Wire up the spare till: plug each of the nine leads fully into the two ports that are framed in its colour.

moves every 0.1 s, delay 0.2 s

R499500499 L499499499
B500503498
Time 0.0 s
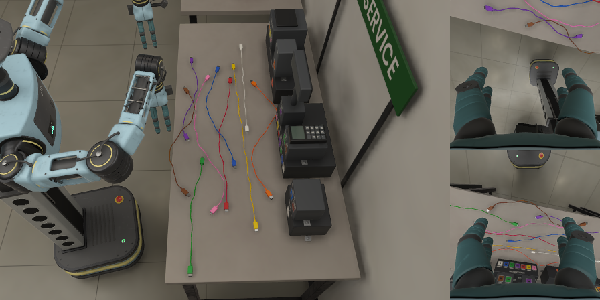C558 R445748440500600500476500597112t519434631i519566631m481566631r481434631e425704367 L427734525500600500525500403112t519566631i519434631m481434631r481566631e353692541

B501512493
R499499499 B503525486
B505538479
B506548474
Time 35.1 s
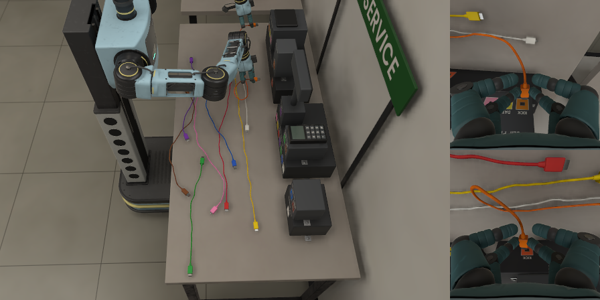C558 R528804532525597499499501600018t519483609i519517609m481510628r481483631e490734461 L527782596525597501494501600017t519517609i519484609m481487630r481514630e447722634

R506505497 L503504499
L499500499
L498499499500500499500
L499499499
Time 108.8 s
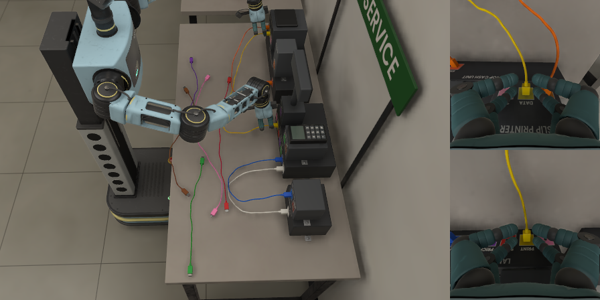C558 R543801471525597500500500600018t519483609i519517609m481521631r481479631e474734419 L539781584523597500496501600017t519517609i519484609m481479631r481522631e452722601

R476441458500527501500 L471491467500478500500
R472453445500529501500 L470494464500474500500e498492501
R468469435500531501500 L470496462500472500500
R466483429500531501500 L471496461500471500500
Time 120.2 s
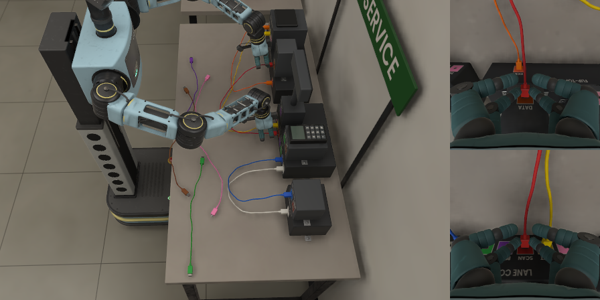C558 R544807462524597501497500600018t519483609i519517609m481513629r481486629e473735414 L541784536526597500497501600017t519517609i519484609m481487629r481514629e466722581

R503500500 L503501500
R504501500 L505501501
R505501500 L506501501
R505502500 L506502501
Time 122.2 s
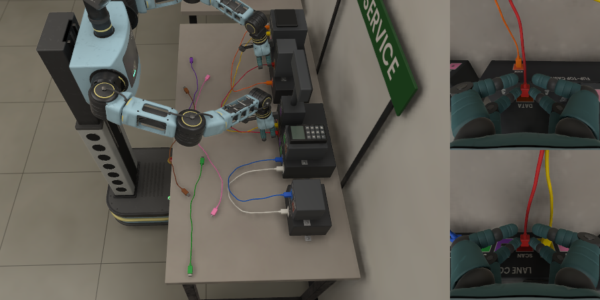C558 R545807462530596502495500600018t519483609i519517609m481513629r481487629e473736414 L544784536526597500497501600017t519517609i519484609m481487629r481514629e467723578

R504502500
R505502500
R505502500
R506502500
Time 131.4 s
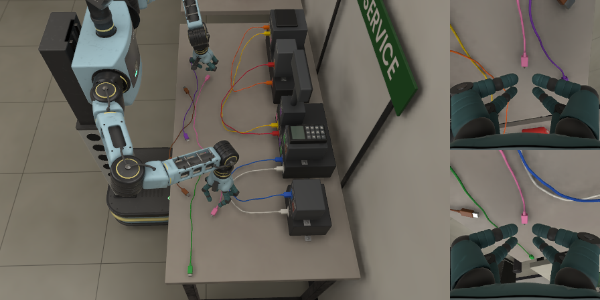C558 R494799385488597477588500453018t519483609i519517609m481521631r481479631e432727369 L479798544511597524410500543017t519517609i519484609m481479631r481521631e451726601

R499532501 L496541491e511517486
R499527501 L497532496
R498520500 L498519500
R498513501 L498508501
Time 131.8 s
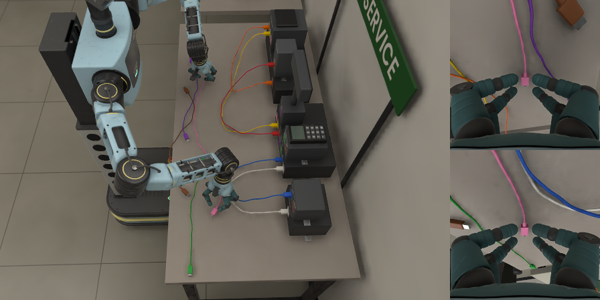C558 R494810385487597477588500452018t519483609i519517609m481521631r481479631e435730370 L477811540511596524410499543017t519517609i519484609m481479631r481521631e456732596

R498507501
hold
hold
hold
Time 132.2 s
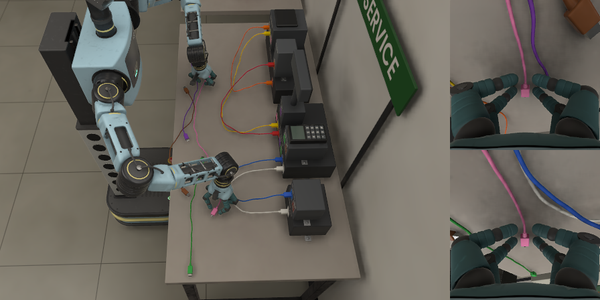C558 R494815385488597477588500452018t519483609i519517609m481521631r481479631e436731371 L477815539511597524410500543017t519517609i519484609m481479631r481521631e456733596

Rm500493500r500508500
Rm500485495r500515495
Rm500485495r500515495
Rm500485494r500514494
Rm500486494r500514494
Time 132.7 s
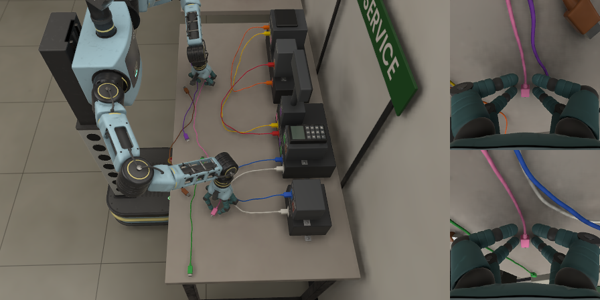C558 R494815385488597477588500452018t519483609i519517609m481515630r481486630e436731371 L477815539511597524410500543017t519517609i519484609m481479631r481521631e456733596

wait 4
Lm500511499r500490499
Lm500515495r500485495
Lm500515495r500485495
Lm500514494r500486494
Lm500514494r500486494
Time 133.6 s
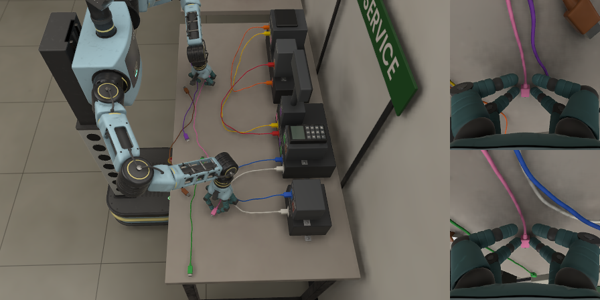C558 R494815385488597477588500452018t519483609i519517609m481514630r481487629e436731371 L477815539511597524410500543017t519517609i519484609m481486630r481514630e456733596

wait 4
R499490501500499500500 L499495501
R500479502500497500500 L499489501
R501464508500493500500 L500481502500501500500
R502453515500488500500e497486497 L502476503500503500500
R503441524500480500500 L505470505500507500500
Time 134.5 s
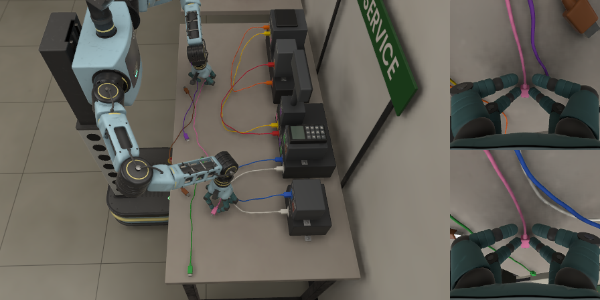C558 R494811385488597477589500454018t519483609i519517609m481514630r481487629e434729370 L477813540511597523410500544017t519517609i519484609m481486630r481514629e455731597

R504435531499473500500 L508464508500511500500
R507436540499468501500 L511459511500515500500
R510441549499466501500 L512456514500518500500
R514453559500465501500 L515455516500520500500
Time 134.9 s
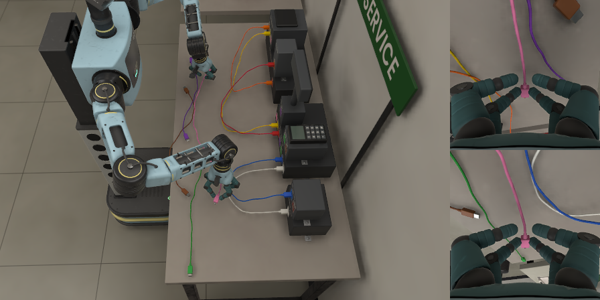C558 R496792393495597475597499477018t519483609i519517609m481514630r481487629e434724369 L479802541513597522414500551017t519517609i519484609m481486630r481514629e452726600

R517466566500465500500 L518456518500521500500e479480517
R520480572500465500500e545492527 L523459521500521500500e479481515
R521490574500465500500e547492534 L528464523500522499500
R521496575500465500500 L532471526500522499500
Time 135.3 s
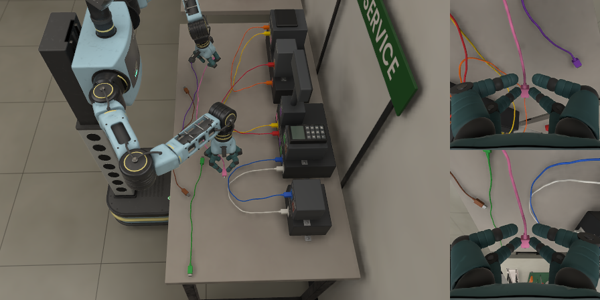C558 R500777410504597474599500512018t519483609i519517609m481514630r481487629e441722373 L484789545517597519426500568017t519517609i519484609m481486630r481514629e447721605

R521499575501465500500 L535478528501522500500
R522499575501464500500 L538485530501521500500
R523501575501464500500 L540491531501521500500
R524504574501464500500 L541497531500521499500
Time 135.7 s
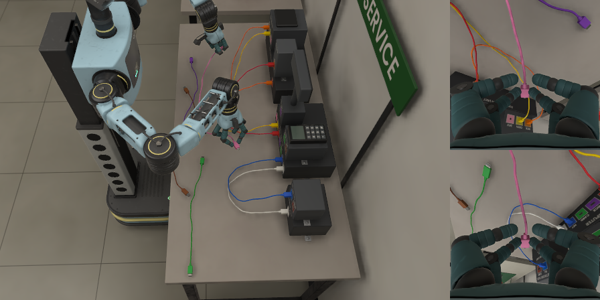C558 R509775438514596478583500556018t519483609i519517609m481514630r481487629e460720389 L496777555522597513449500586017t519517609i519484609m481486630r481514629e439717610

R524510572501464499500e529502551 L541501531500521499500
R523522567501464499500 L540504529500521499500e505499497
R521535560501464499500 L540506527501520499500e509501495
R519550548501464499500 L537508523501518499500e512502493
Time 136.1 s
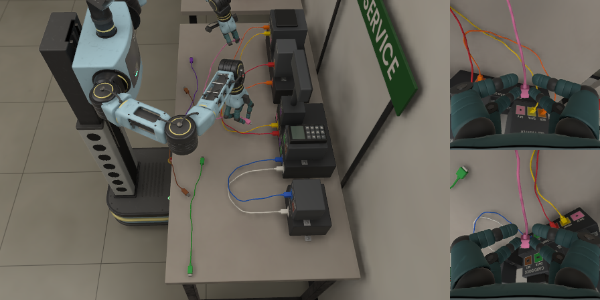C558 R518777464521597486553501585018t519483609i519517609m481514630r481487629e471721406 L511776566524597507472501596017t519517609i519484609m481486630r481514629e439718610

R518561535501466499500 L534511518501515499500e515505491
R519561521501471499500 L527514511500511499500e516505490
R521553512501478499500 L522514505500507499500
R521538505501486499500 L514513501
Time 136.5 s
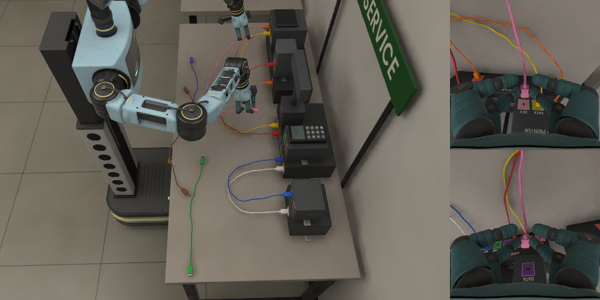C558 R525793481525597495514501599018t519483609i519517609m481514630r481487629e475728417 L524779574525597502492500600017t519517609i519484609m481486630r481514629e443719608

R517525501501492499500 L509510500501502499500
R511514498501496499500 L505505499
hold
hold
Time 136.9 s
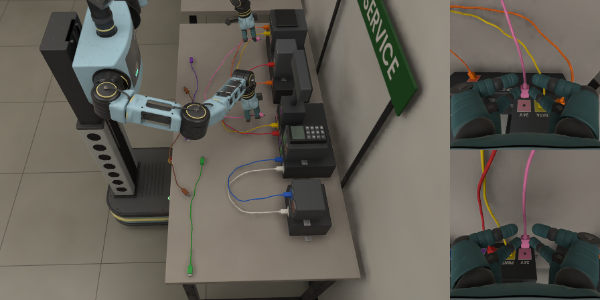C558 R532806483525597500497500600018t519483609i519517609m481514630r481487629e475734422 L529784575525597500497500600017t519517609i519484609m481486630r481514629e446720606

hold
hold
hold
hold
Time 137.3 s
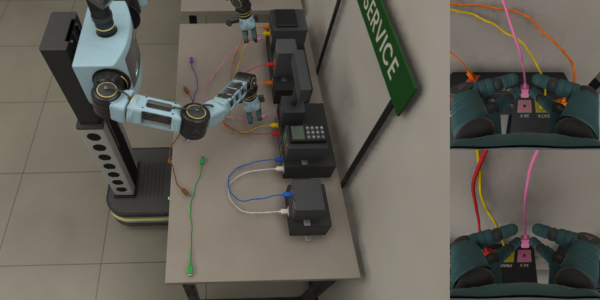C558 R533807483526597501497500600018t519483609i519517609m481514630r481487629e475734422 L530784575526597501497500600017t519517609i519484609m481486630r481514629e446720606

R499499498 L498499498
R498500497 L498499497
hold
hold
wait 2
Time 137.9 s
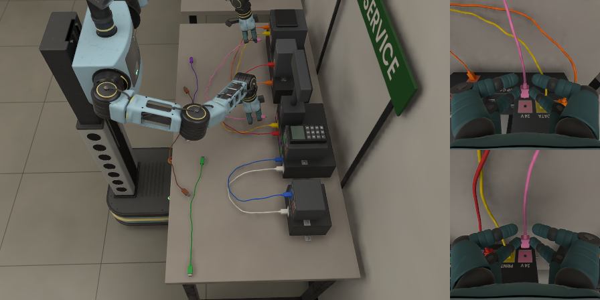C558 R533807482526597501497500600018t519483609i519517609m481514630r481487629e475735421 L530784574526597501497500600017t519517609i519484609m481486630r481514629e446720606

R506499499 L506499500
R512499500500500501500 L513499500500500501500
R519499500 L520499500499500502500
R521500500500500501500 L522499500
R518499500 L519499500
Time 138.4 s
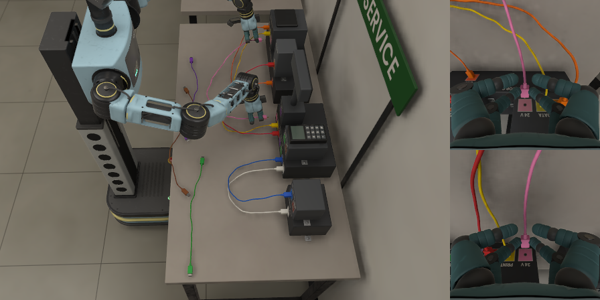C558 R536807483525597501497500600018t519483609i519517609m481514630r481487629e475735424 L533784574524597500497500600017t519517609i519484609m481486630r481514629e449720603

R512499499 L513499500
R506499499 L507499499
R504499499 L504498499
R503499500 L503498499
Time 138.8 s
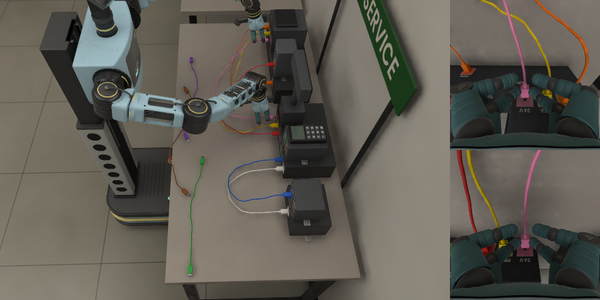C558 R542807483524597501497500600018t519483609i519517609m481514630r481487629e475736429 L539784575524597500497501600017t519517609i519484609m481486630r481514629e453721599

R503499500 L503499499
L502499499
hold
R500500498
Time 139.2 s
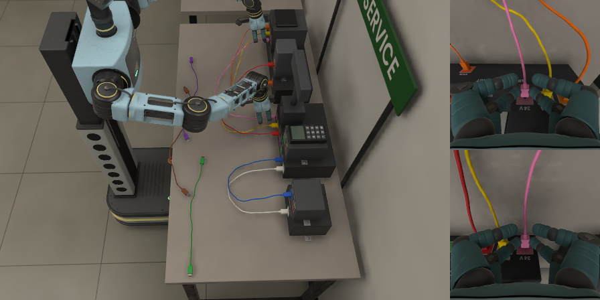C558 R543807483525597501497500600018t519483609i519517609m481514630r481487629e475736430 L540784575524597500497501600017t519517609i519484609m481486630r481513629e454721598

hold
hold
hold
R501500499 L502500499
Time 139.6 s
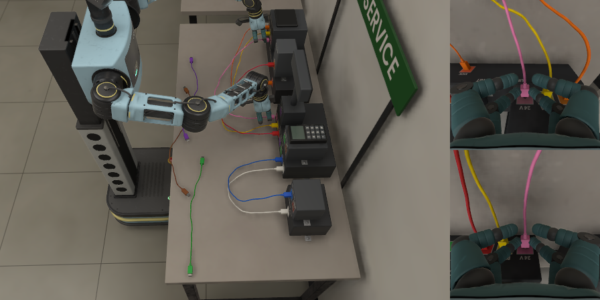C558 R543807483525597501497500600018t519483609i519517609m481514630r481487629e475736430 L540784575524597500497501600017t519517609i519484609m481486630r481513629e454721598

R503500499 L504501499
R504501499 L505501499
R505501499 L506501499
R506502499 L507502500
R506502500 L508503500
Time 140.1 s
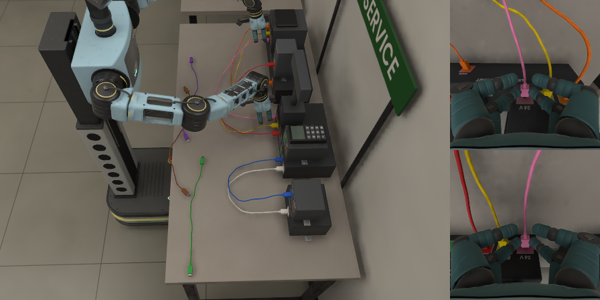C558 R543807483525597501496500600018t519483609i519517609m481514630r481487629e475736432 L540784575524597500497501600017t519517609i519484609m481487630r481513629e455721597

R506502499 L508503500
R507502500 L509504500
R508502499 L509504500
R508503500 L510505500
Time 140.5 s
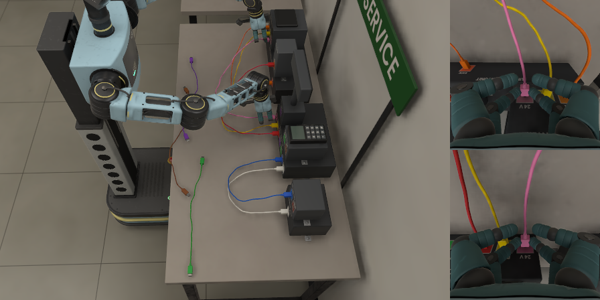C558 R544807483525597501496500600018t519483609i519517609m481514630r481487629e475737433 L541783575524597500497501600017t519517609i519484609m481486629r481513629e456721596

R509504499 L510506500
L511506500
hold
hold
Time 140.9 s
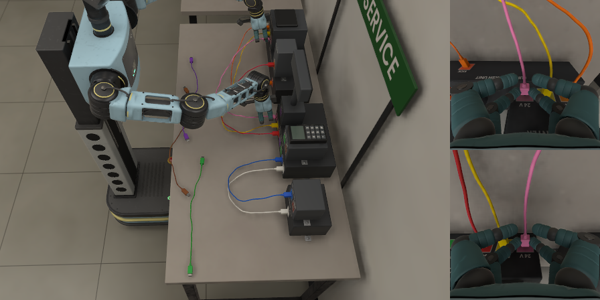C558 R545807483525597501497500600018t519483609i519517609m481514630r481487629e475737435 L543784575524597500497501600017t519517609i519484609m481486629r481513629e457722595

hold
R504501500
hold
hold
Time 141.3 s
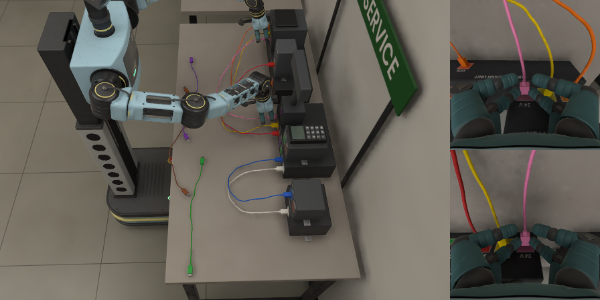C558 R545808483525597501496500600018t519483609i519517609m481514630r481487629e475737435 L543784575524597500497501600017t519517609i519484609m481486629r481513629e457722595

hold
hold
hold
R501501499 L504504499
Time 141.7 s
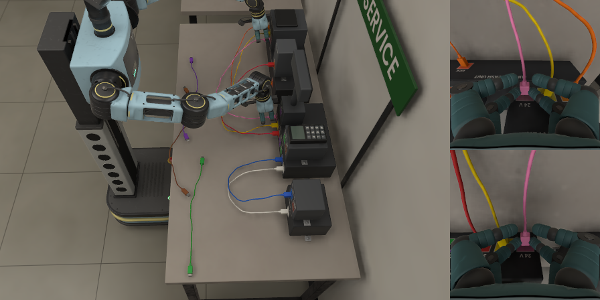C558 R546808483525597501497500600018t519483609i519517609m481514630r481487629e475737435 L543784575524597500497501600017t519517609i519484609m481486629r481513629e457722595

R499501499 L503505499
L501503499
L499500500
R500500499 L498498500
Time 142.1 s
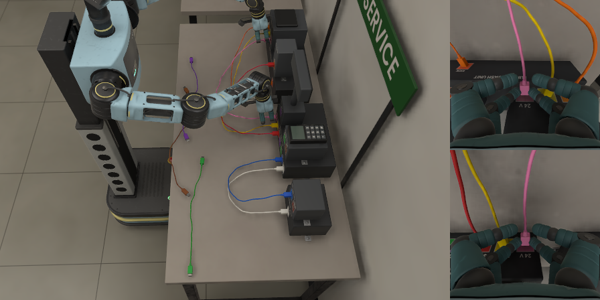C558 R545808483525597501497500600018t519483609i519517609m481514630r481487629e475737434 L543784575524597500497501600017t519517609i519484609m481486629r481513629e457722595

hold
hold
hold
Rm500505500r500495500
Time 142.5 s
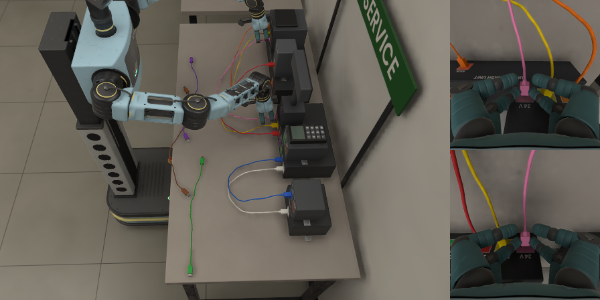C558 R545808483525597501497500600018t519483609i519517609m481514630r481487629e475737433 L543784575524597500497501600017t519517609i519484609m481486629r481513629e456722596

Rm500507499r500493499
Rm500506498r500494498
Rm500507499r500493499
Rm500504501r500495501
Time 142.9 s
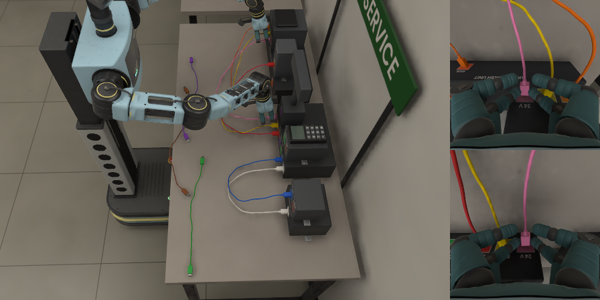C558 R546808483525597501497500600018t519483609i519517609m481518629r481483629e475737433 L543784575524597500497501600017t519517609i519484609m481486629r481513629e456722596

Rm500501502r500498502
Rr500500502
Rm500499502r500501502
hold
hold
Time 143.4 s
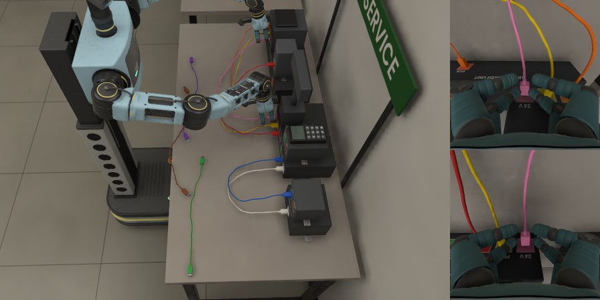C558 R546808483525597501497500600018t519483609i519517609m481522631r481479630e475737433 L543784575524597500497501600017t519517609i519484609m481486629r481513629e456722597

Lm500492499r500508499
Lm500493498r500506498
Lr500506498
Lm500493500r500508500
Lm500497502r500504502
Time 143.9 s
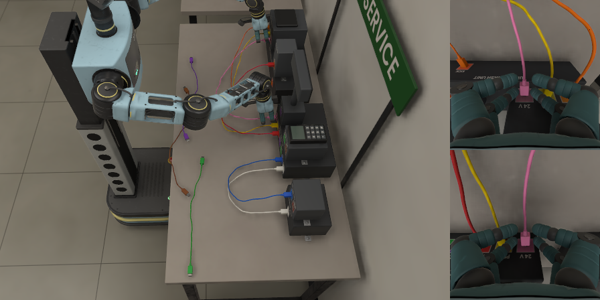C558 R546808483525597501497500600018t519483609i519517609m481522631r481479631e475737433 L543784575524597500497501600017t519517609i519484609m481481628r481518628e456722597

Lm500500503r500501503
hold
Lr500499502
hold
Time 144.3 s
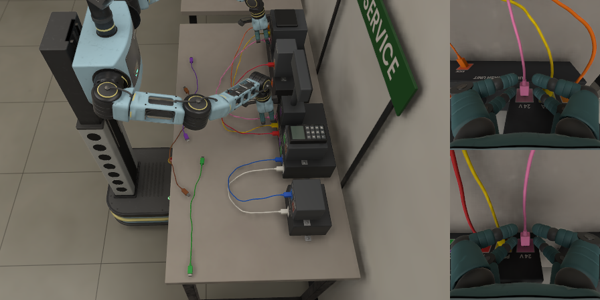C558 R546808483525597501497500600018t519483609i519517609m481522631r481479631e475737433 L543784575524597500497501600017t519517609i519484609m481478630r481522630e456722597

Lr500500501
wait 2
R493500499 L493500498
R487501499 L487502497501500499500
R483502498500500499500 L483503497
R483502498 L483502498501500498500
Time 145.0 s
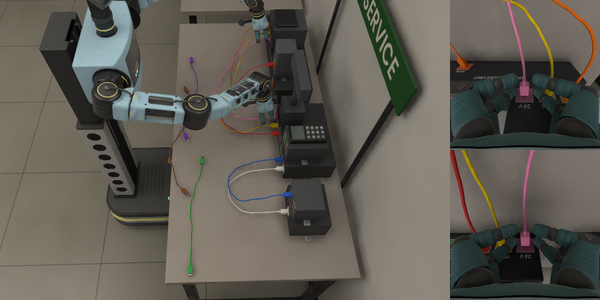C558 R545808483525597501497500600018t519483609i519517609m481522631r481479631e475737432 L542784575524597500497501600017t519517609i519484609m481479631r481521631e455722598

R488501498 L488501499e493497506
L493500499
hold
hold
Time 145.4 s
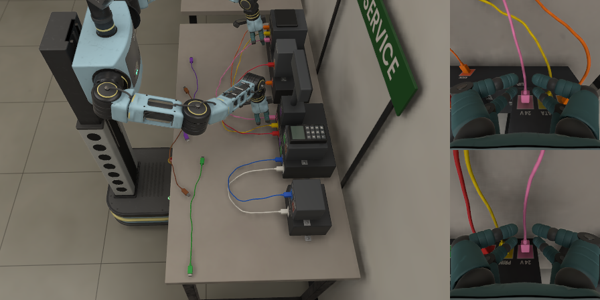C558 R540809482526597501497500600018t519483609i519517609m481522631r481479631e475737427 L537785575526597501497500600017t519517609i519484609m481479631r481521631e452721601

hold
Rm500492500r500508500
R498499499r500507501
Rm500491500r500508501
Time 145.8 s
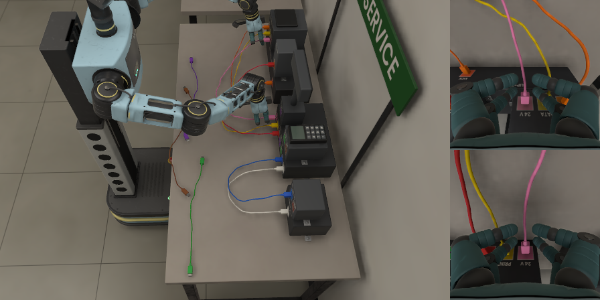C558 R540809482525597501497500600018t519483609i519517609m481522631r481479631e475737428 L537786575526597501497500600017t519517609i519484609m481479631r481521631e452721601

Rm500494500r500506500
hold
hold
hold
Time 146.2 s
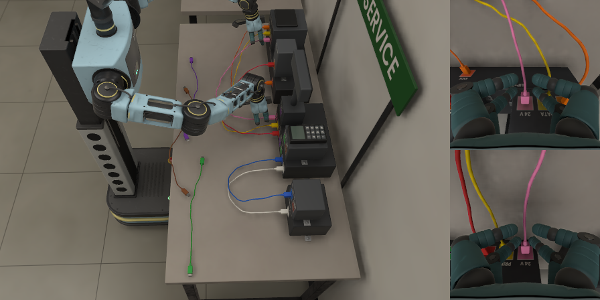C558 R540809483525597501497500600018t519483609i519517609m481513631r481487632e475737427 L537785574526597501497500600017t519517609i519484609m481479631r481521631e452721601

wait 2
Lm500507501r500492501
hold
Lm500508500r500492500
Lm500506499r500494499
hold
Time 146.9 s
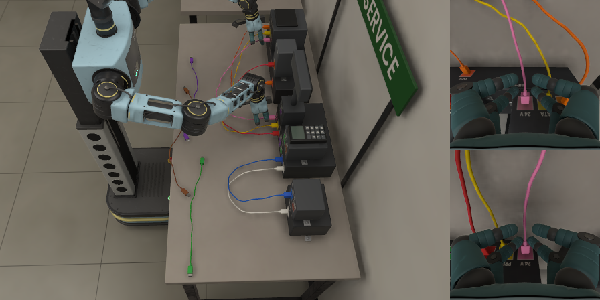C558 R540809483525597501497500600018t519483609i519517609m481511631r481489631e475737427 L537786574526597501497500600017t519517609i519484609m481484632r481516632e452721601

Lm500502500
Lr500499500
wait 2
R500499499 L500498499
R502498500 L502498499
